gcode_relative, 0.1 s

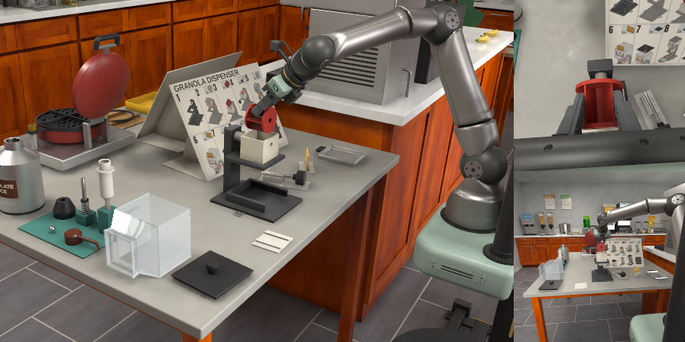R 548 297 270, 66 0 -75, 0 -100 0, 34. Base. Camera -173 1480 709, 48 -78 -41, -84 -54 4

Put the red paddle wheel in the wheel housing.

G91 G1 X-0.1 Y-0.6 Z0.0 A0.0 B0.0 C0.0 S24.5
